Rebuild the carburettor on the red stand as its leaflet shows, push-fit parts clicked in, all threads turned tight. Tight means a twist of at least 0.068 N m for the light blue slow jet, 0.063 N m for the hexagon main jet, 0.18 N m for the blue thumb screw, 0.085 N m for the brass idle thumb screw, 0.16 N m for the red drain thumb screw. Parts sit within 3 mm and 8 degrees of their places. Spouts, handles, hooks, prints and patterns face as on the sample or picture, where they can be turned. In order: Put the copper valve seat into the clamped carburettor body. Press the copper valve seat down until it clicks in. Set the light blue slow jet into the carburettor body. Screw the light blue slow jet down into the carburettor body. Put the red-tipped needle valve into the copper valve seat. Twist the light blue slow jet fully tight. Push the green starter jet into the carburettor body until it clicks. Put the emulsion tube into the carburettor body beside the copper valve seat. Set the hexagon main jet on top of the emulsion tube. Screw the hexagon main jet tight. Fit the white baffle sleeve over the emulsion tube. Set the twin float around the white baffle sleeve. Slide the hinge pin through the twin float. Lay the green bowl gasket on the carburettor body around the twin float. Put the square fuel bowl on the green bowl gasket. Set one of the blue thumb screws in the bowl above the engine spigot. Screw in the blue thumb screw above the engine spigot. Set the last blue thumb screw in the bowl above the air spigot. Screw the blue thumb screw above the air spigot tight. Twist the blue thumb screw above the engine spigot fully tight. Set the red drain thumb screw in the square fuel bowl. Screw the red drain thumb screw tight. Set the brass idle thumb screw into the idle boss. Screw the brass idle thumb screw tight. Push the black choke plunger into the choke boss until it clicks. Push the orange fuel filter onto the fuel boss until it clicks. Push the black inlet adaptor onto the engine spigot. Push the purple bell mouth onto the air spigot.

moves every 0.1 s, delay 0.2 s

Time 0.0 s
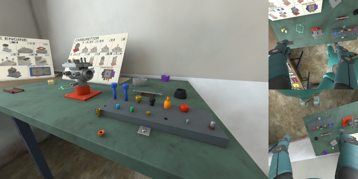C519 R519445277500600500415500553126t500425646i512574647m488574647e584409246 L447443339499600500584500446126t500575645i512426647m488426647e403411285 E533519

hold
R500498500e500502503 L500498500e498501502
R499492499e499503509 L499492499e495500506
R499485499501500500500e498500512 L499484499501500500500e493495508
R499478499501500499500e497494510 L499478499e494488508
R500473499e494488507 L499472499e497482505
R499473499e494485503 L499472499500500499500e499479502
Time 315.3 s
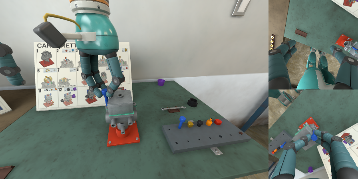C529 R480530298500600500411500545006t500488646i512511647m488511646e556471298 L430518283500600500587500549095t500556646i512445647m488444647e372457235 E491529

R500500500t500512495i500490497m500492497
hold
hold
Ri500491496
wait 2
R500500499500522500500t500510496i500492497m500493497
R500501499500545500500
R499501499500554500500
R499501499500555500500m500492497
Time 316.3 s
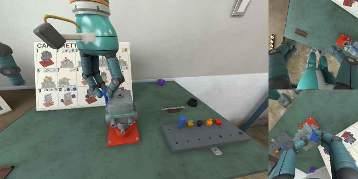C529 R480530298500600500417500556006t500488646i512511647m488511646e556471298 L430518283500600500587500549095t500556646i512445647m488444647e372457235 E491529

R499501499500555501500t500512495i500491497m500491497
R499501500500555501500t500513494i500490496m500490496
R499501500500554500500
R499501500500555500500
R499501500500555501500
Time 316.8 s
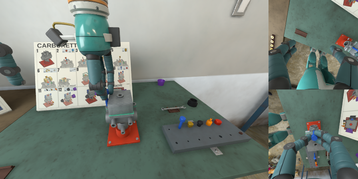C529 R480530298500600500503500600005t500488645i512511647m488511646e555472298 L430518283500600500587500549095t500556646i512445647m488444647e372457235 E491529

R499501501500555501500
R500501501499555500500
R500501501499555500500
R500501501500554500500
R500501501500555500500
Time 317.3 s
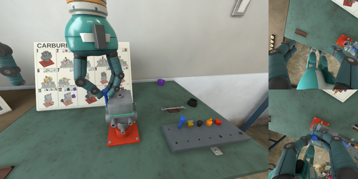C529 R479530298500600500587500549005t500488645i512511647m488511646e555473298 L430518283500600500587500549095t500556646i512445647m488444647e372457235 E491529

R501501501500555500500
R501501501500555500500
R501501500500555500500
R501501500500555501500
R501501500500555501500
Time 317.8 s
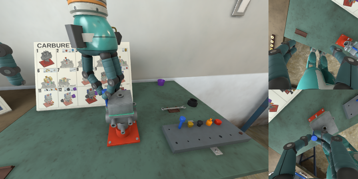C529 R479530299500600500587500451005t500488645i512510647m488511646e555474298 L430518283500600500587500549095t500556646i512445647m488444647e372457235 E491529

R501501500500555500500
R501501500500556500500
R501501499500555500500
R501501499500555501500
R501501499500555501500
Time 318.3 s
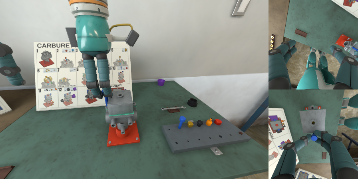C529 R480530299500600500503500400005t500488645i512510646m488511646e555475298 L430518283500600500587500549095t500556646i512445647m488444647e372457235 E491529

R501501499500554500500
R501501499500551500500
R501501499500533500500
hold
hold
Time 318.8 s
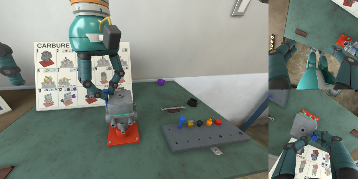C529 R480530299500600500418500443005t500488645i512510646m488511646e555476298 L430518283500600500587500549095t500556646i512445647m488444647e372457235 E491529

hold
Rt500506497i500495498m500495498
Rt500501500i500499500m500499500
Rt500498500i500502500m500501500
Rt500497500i500503500m500503500
R500501500t500496500i500504500m500504500
Rt500494500i500508500m500507500
Ri500508500m500508500
Ri500505500m500506500
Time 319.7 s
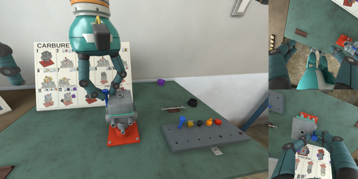C529 R481530299500600500412500452011t500485646i512513646m488513646e556477298 L430518283500600500587500549095t500556646i512445647m488444647e372457235 E491529

Rm500502500
hold
R500500500500488500500
R500500501500465500500
R499500501500449500500
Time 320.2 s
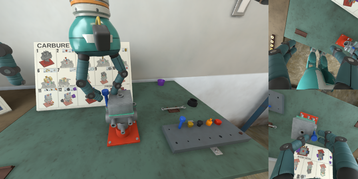C529 R480530299500600500412500452022t500480646i512520647m488520646e555477298 L430518283500600500587500549095t500556646i512445647m488444647e372457235 E491529

R499500501500444500500
R499500500500443500500
R499500500500443500500
R498500500500444499500
R498500500500444499500
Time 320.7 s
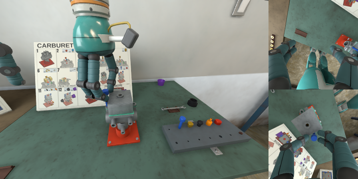C529 R480530299500600500480500402022t500480646i512520647m488520646e556475298 L430518283500600500587500549095t500556646i512445647m488444647e372457235 E491529

R499500499500443500500
R499500499500444500500
R499500499500443500500
R499500499500443500500
R500500499500444500500
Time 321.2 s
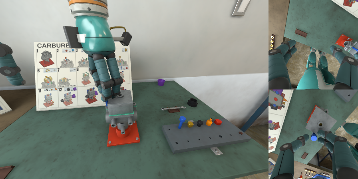C529 R479530299500600500575500433022t500480646i512520647m488520646e555474298 L430518283500600500587500549095t500556646i512445647m488444647e372457235 E491529

R500500499500443500500
R501500499500444500500
R501500499501444500500
R500500499501444500500
R500500499500443500500
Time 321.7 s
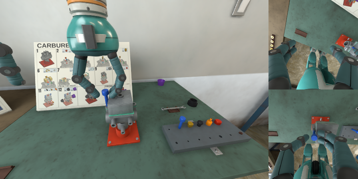C529 R479530298500600500594500533022t500480646i512520647m488520646e555472298 L430518283500600500587500549095t500556646i512445647m488444647e372457235 E491529

R501500499500444499500
R502500500500443499500
R501500500500443500500
R501500500500444500500
R502500500500444500500
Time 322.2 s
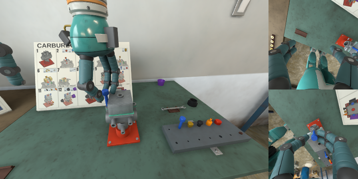C529 R480530298500600500518500598022t500480646i512520647m488520646e555471298 L430518283500600500587500549095t500556646i512445647m488444647e372457235 E491529

R502500500500444500500
R501501501500443499500
R501500501500443499500
R500500501500456500500
R500500501500479500500
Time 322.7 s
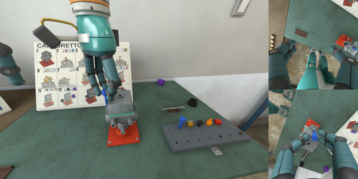C529 R480530298500600500423500564022t500480646i512520647m488520646e556471298 L430518283500600500587500549095t500556646i512445647m488444647e372457235 E491529

hold
hold
R500500500500500500500t500505500i500496500m500497501
Ri500495500m500496501
Rt500505500i500495500m500496500
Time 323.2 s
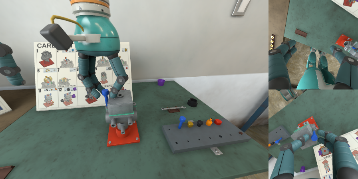C529 R481530298500600500404500529022t500480646i512519647m488520646e556471298 L430518283500600500587500549095t500556646i512445647m488444647e372457235 E491529

Rt500505500i500495500m500494500
Rt500505500i500495500m500494500
Rt500505500i500495500
Rt500500499i500498500
Rt500512494i500491496m500491496
